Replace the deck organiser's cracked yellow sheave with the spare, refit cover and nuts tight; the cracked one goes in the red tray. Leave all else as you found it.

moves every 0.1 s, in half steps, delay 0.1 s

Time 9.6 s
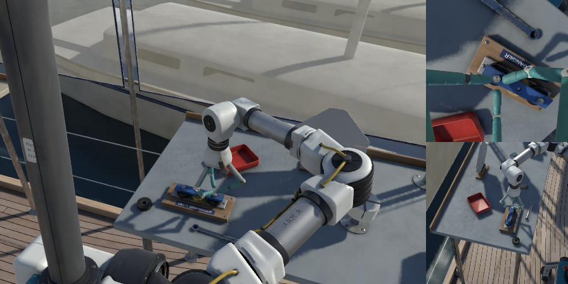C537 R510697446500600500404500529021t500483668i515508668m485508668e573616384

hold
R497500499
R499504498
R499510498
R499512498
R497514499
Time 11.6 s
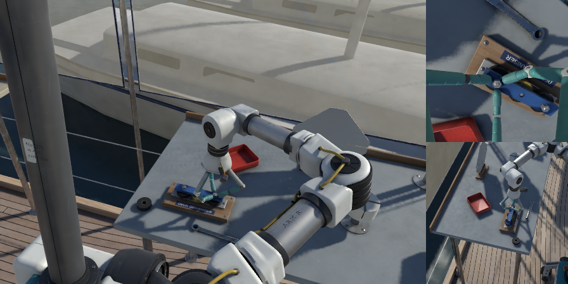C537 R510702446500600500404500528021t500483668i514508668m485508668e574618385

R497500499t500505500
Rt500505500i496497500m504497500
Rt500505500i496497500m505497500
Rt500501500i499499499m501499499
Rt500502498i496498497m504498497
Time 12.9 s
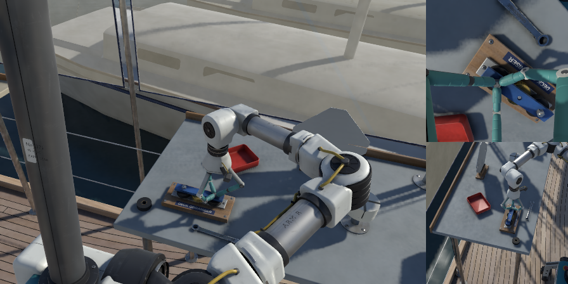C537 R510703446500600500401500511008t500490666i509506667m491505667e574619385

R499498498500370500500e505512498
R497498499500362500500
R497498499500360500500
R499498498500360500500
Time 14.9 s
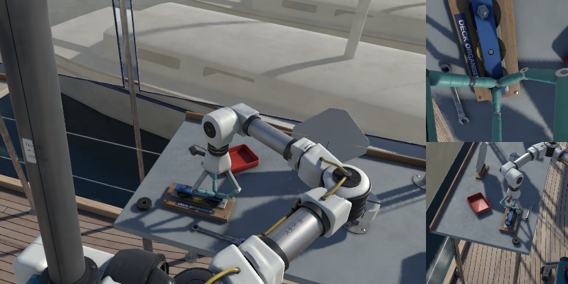C537 R510702446500600500570500571007t500491665i509505667m491505667e575628385

R499500498500360500500
R499500498500360500500
R499500498500360500500e502508499
R499500498500366500500
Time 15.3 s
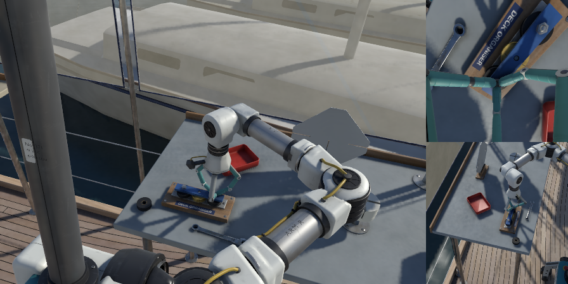C537 R510702446499600500497500600007t500491665i509505667m491505667e575630385

R499500498499404498500
R499502498500448500500
hold
R499502498500496500500
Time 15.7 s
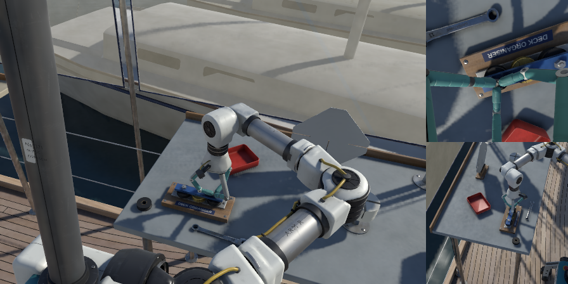C537 R510702446500600500456500590007t500491665i509505667m491505667e575630386

hold
hold
R500500500500506500500t500502499i497498498m503498498
R500498500500512500500t500501500i499500500m501500500
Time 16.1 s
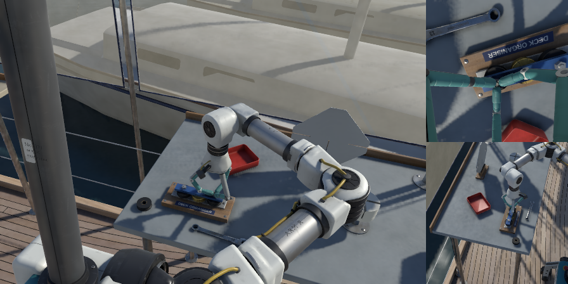C537 R510702446500600500456500590007t500491665i509505667m491505667e575630386

R500498500500528500500t500499500i501500500m499500500
R499498498500548500500t500498500i501501500m498501500
R497498499500582500500t500497500i502501500m497501500
R497498497500612500500t500496500i502502500m497502500e501492497
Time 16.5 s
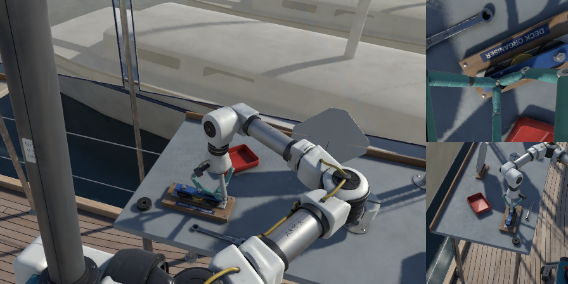C537 R511702446500600500472500596010t500490664i511506667m490505667e575630386

R497498499500634500500t500495500i503503500m497502500
R497498499500642500500
R497498499500646500500t500498501i502501500m498501500
R497498499500646500500t500499502e501492497
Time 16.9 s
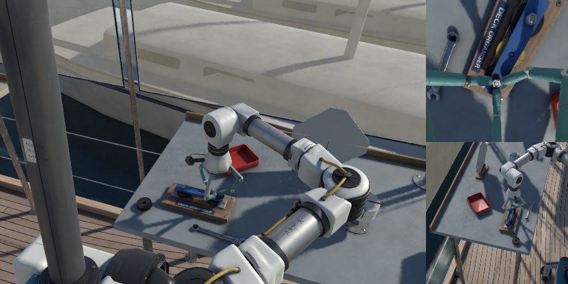C537 R511702446500600500554500584019t500485665i514509667m486508667e575629385

R497498499500646500500t500499502m499501500
R497498497500646500500
R497498497500646500500t500499501
R497498497500646500500e501492497
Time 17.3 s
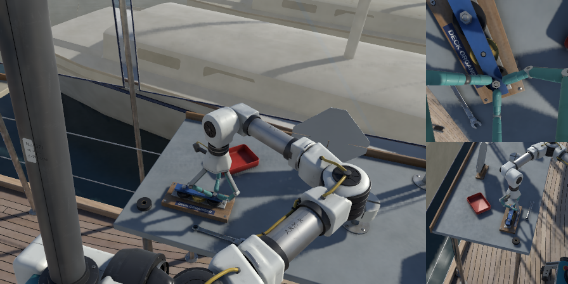C537 R510702446500600500599500516021t500484667i514508667m485508667e575627385

R497496499499646498500
R497496499499646498500
R497498499500646500500
R499498498500646500500e502490495
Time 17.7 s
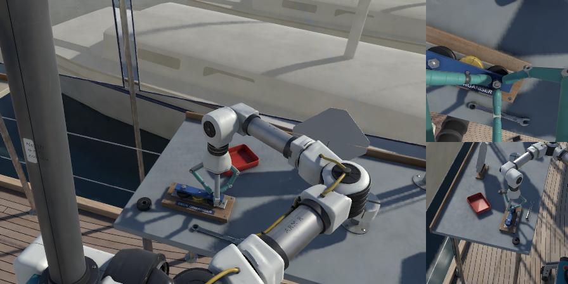C537 R510702446500600500578500437021t500483667i514508667m485508667e575625385

R499498498500646500500
R497496499500646500500
R497498499499646498500
R497498499499644498500e501490497
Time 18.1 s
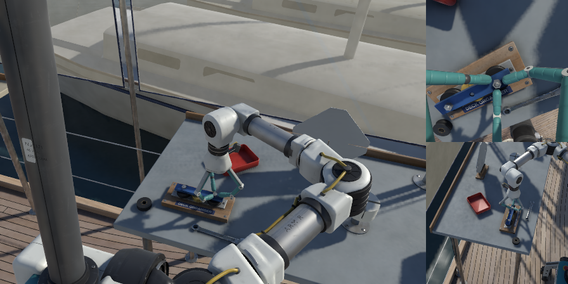C537 R511702446500600500505500400021t500483667i514508667m485509667e575624385

R497498499499644498500
R497498499500646500500
R497498499500646500500
R497498499500646500500e500486496
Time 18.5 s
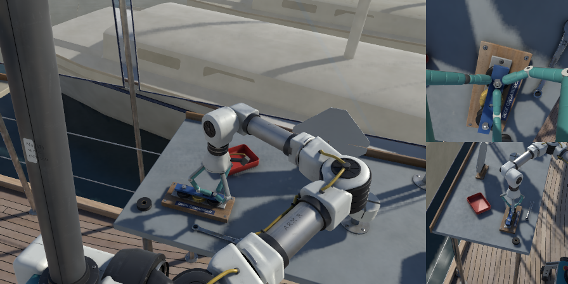C537 R511702446500600500430500429021t500483667i514508667m485509667e574622385

R497498497500646500500
R497496497500638500500
R497498497500600500500
hold
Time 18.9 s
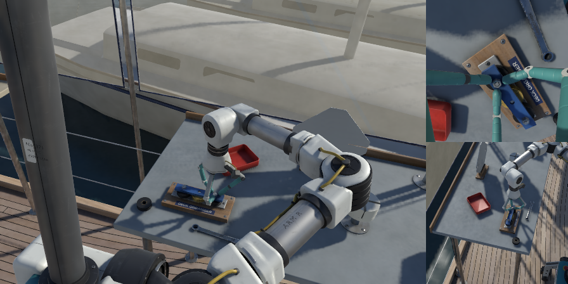C537 R510702446500600500400500499021t500483667i514508667m485509667e574619385

hold
hold
hold
R499500498500498500500t500502500i498499500m502499500
R499500498500494500500t500505500i496498500m504498500
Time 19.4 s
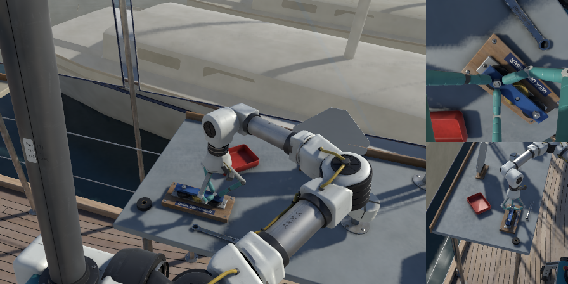C537 R510702446500600500400500507021t500483667i514508667m485508667e574619385

R499500498500490500500
R497498499500486500500t500505500i496498500m504498500
R497498499500474500500t500505500i496497500m504498500
R497498499500458500500t500505500i501500500m504498500
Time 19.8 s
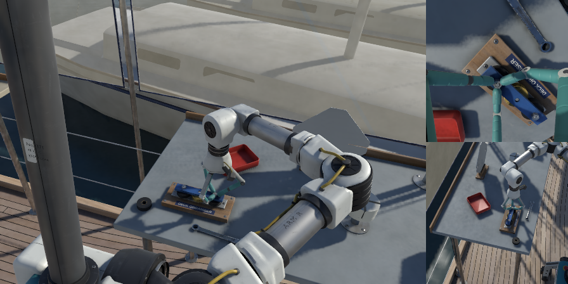C537 R511702446499600500400499501011t500489667i510507667m489506667e574620385

R497498499500424500500t500501499i499499499m501499499
R497498499500392500500t500503497i495497497m504498497e501510502
R497500499502368499500i494496497
R497498499502358499500
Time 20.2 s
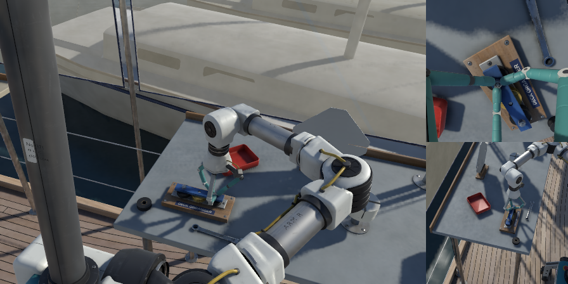C537 R511702446499600500410499457009t500490667i510506667m490506667e574621385

R497498499502356499500t500503498m505497497
R497498499500354500500t500504498i494496497m506497497e501510502
R497498499500354500500
R497498499500354500500
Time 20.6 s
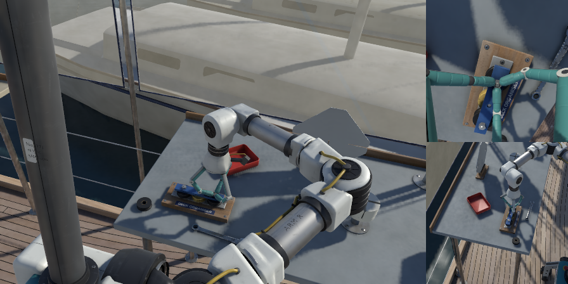C537 R511702446500600500471500404009t500490667i510506667m490506667e574623385

R499498498502354499500
R499498498502354499500
R499498498500354500500e504512498
R499498498500354500500
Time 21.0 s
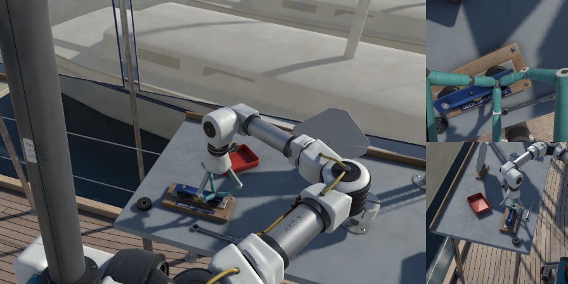C537 R510702446500600500551500414009t500490667i509505667m490505667e575625385

R499498498500354500500
R499498498501354502500
R499498498500354500500e504512498
R499498498500356500500
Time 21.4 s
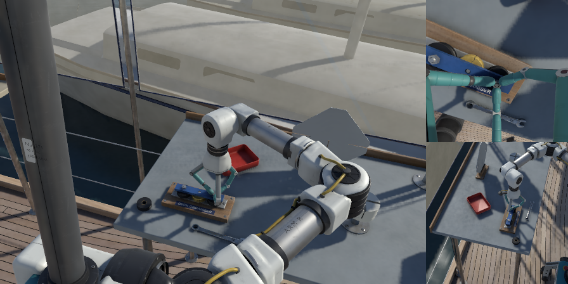C537 R510702446500600500598500481009t500490667i509505667m490505667e575627385

R499498498500356500500
R500498500500354500500e502508499
R500498500500354500500
R500498500500354500500
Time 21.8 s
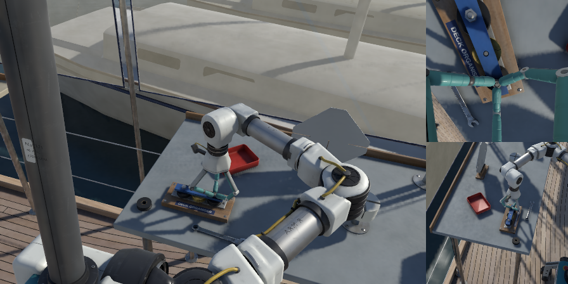C537 R510702446500600500580500560009t500489667i510505667m490505667e575628386

R500498500500354500500
R500498500500354500500e502510499
R500498500500354500500t500505497i494499497
R500498500498362501500
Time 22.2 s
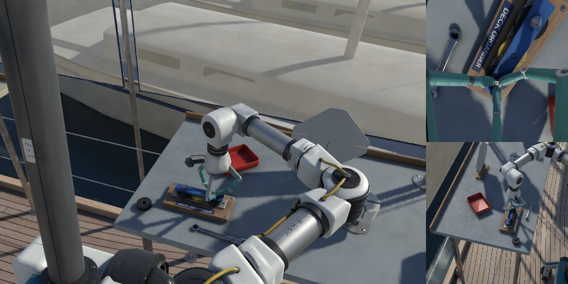C537 R511702446500600500509500600009t500489667i510505667m491505667e575629386

R500498500498402501500
R498498501500446500500
hold
hold
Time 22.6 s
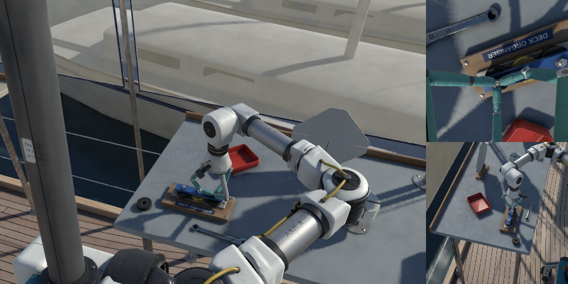C537 R511702446500600500457500590009t500490667i510506667m491505667e575630386

hold
hold
R498498501498506501500t500502499i496498498m503499498
R498498501498512501500t500501500i499500500m501500500
R498498501500528500500t500499500i501500500m499500500
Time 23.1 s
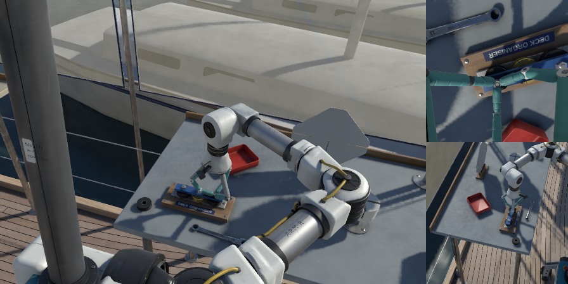C537 R511702446500600500456500590009t500490667i510506667m491505667e575630386

R497498499500548500500t500498500i501501500m498501500e501492497
R497496499500582500500t500498500i502501500m497501500
R497496499500614500500t500497500i502502500m497502500
R497496499500634500500t500496500i503503500m497502500
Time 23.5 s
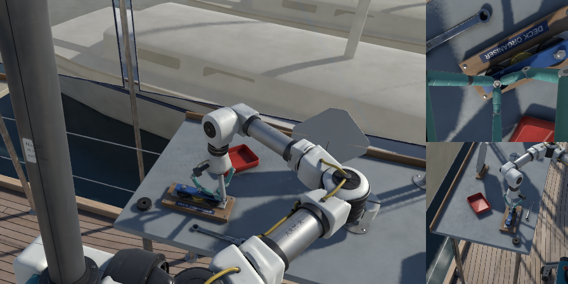C537 R511702446500600500486500599014t500487667i512507668m489507667e575629386

R497498499500642500500i502502500
R497498499500644500500m498501500e501492497
R497498499500646500500
R497498499500646500500
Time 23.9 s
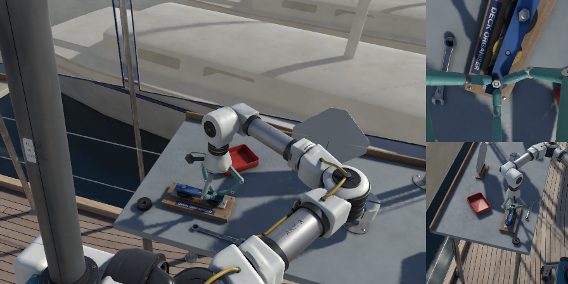C537 R511702446500600500562500578021t500483667i515509668m486508667e575628385

R497498497500646500500t500499500
R497498499500646500500e501492497
R497496499500646500500
R497496499499646498500
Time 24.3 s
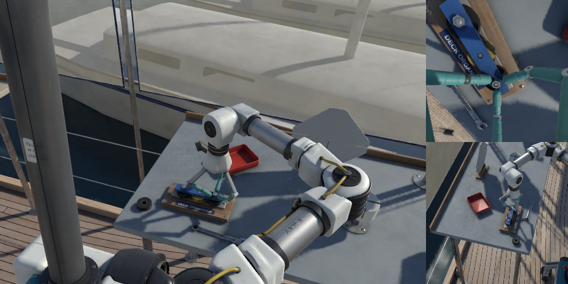C537 R511702446500600500600500506022t500483667i515509668m485509667e575626385

R497498497499646498500
R497498499499646498500e501492497
R497498499500646500500
R497498499502646499500
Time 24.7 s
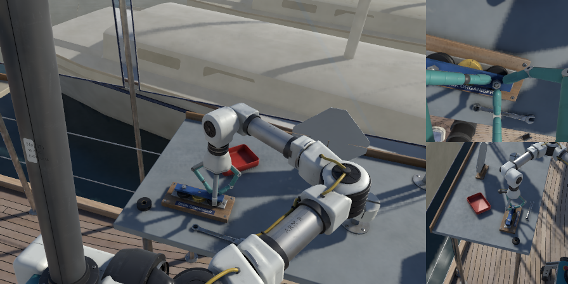C537 R511702446500600500578500437022t500482667i515509668m485509667e575625385

R499498498500646500500e502490495
R498498496500646500500
R497496499500646500500
R497498497499646498500
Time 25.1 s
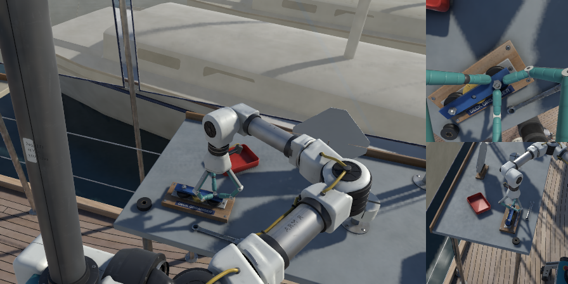C537 R511702446500600500506500400022t500482667i515509668m485509667e575623385

R497498499499644498500e499488498
R497498499500644500500
R497496499500646500500
R497498499500646500500
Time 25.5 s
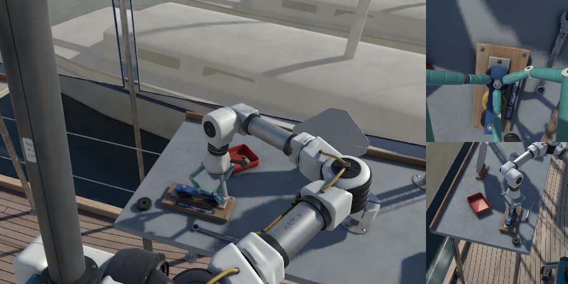C537 R511702446500600500423500436022t500482667i515509668m485509667e574621385

R497498499500638500500e497488499
R497498499500600500500
hold
hold
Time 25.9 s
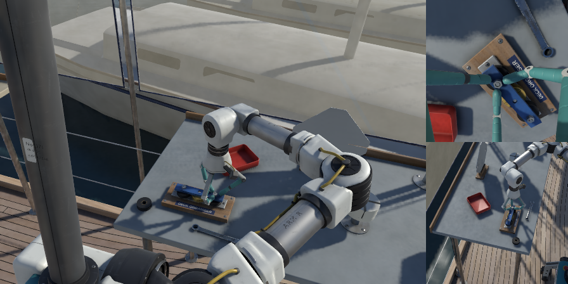C537 R510702446500600500400500503022t500482667i515509668m485509667e574619385

hold
hold
hold
R499498498500498500500t500505500i496497500m504498500
R499498498500494500500
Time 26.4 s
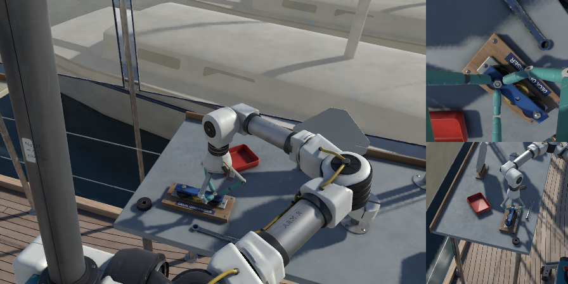C537 R511702446500600500400500506020t500483667i514509668m486508667e574619385

R497498499500490500500i496497500
R497498499500486500500t500505501i496497500m504498501
R497498499500474500500i500500499m504498501
R497498499500458500500t500505500i501500499m504497500
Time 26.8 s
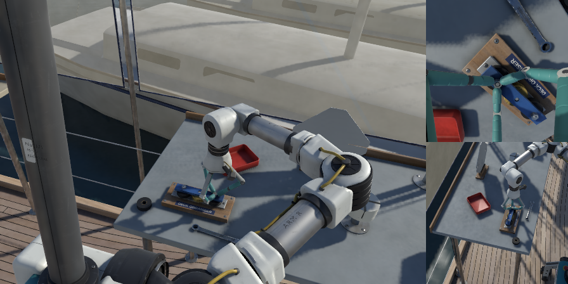C537 R511702446500600500400500499010t500489668i511506668m490506668e574619385

R497498499500424500500t500502498i496498498m502499498
R497500497500392500500t500503497i493495497m505497496
R497498497500368500500t500503497e503512501
R497498499502358499500
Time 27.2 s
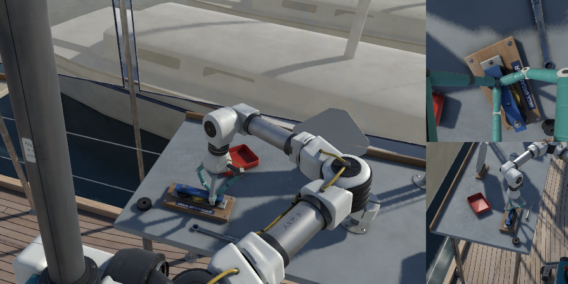C537 R511702446499600500414499448009t500490667i510506667m490505667e574621385

R499498498502356499500t500504497m506497496
R499498498502354499500i494496497m507497496
R499498498500354500500t500505497i493496497e504512498
R499498498500354500500
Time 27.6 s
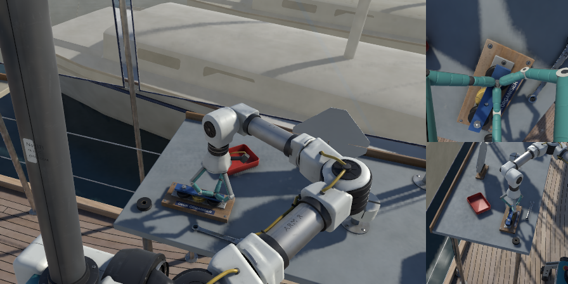C537 R511702446500600500481500402009t500490666i510505667m490506667e575623385

R499498498500354500500i494497497
R499498498500354500500t500504498
R499498498500354500500
R499498498500354500500e504510498
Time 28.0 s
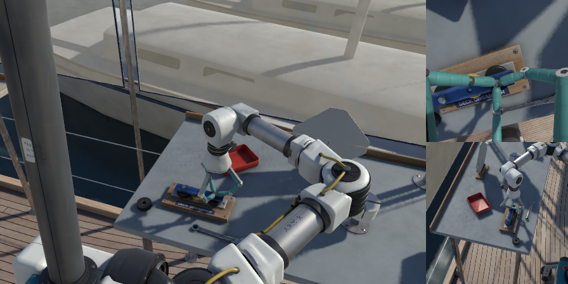C537 R510702446500600499560499420009t500490666i509505667m490505667e575625385

R499498498501354502500
R499498498501354502500
R499498498501354502500m508497495
R499498498502354499500e502508499
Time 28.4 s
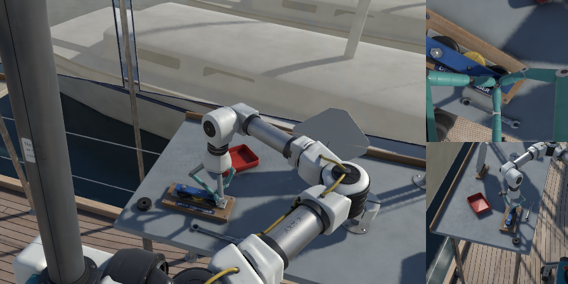C537 R510702446500600500600500491009t500490667i509505667m490505667e575627385

R500498500502354499500
R500498500500356500500
R500498500500356500500
R500498500500356500500e502508499
